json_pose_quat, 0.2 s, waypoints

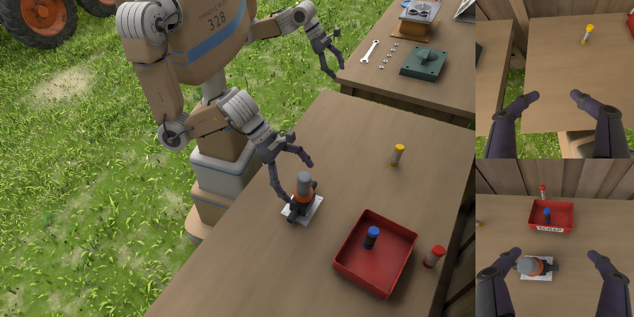R 433 -356 1067, 65 -11 -76, -18 -98 -1, 109, tips 0 -63 146, 0 63 146. L 417 193 1041, 61 -13 -78, -21 -98 0, 50, tips 0 33 146, 0 -33 146. Base. Camera 556 -841 1711, -35 58 -74, 91 40 -11
{"right": {"position": [0.433, -0.356, 1.067], "rotation": [0.025, 0.933, -0.087, 0.349], "gripper": 0.109, "thumb": [0.000, -0.063, 0.146], "index": [0.000, 0.063, 0.146]}, "left": {"position": [0.417, 0.193, 1.041], "rotation": [0.036, 0.938, -0.100, 0.329], "gripper": 0.050, "thumb": [0.000, 0.033, 0.146], "index": [0.000, -0.033, 0.146]}, "base": [0.000, 0.000, 0.000]}

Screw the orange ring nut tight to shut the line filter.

{"right": {"position": [0.434, -0.376, 1.073], "rotation": [0.034, 0.925, -0.109, 0.363], "thumb": [0.000, -0.064, 0.146], "index": [0.000, 0.063, 0.147]}, "left": {"thumb": [0.000, 0.034, 0.146]}}
